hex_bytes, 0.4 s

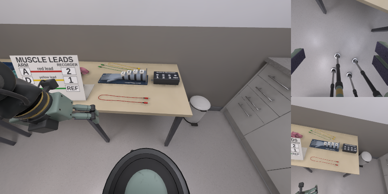R -234 301 162, -4 97 26, 96 -4 27, 120. Base. Camera 532, 0 73 68, 100 0 0

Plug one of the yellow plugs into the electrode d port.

87E8CD7B28037C37C4557800800800
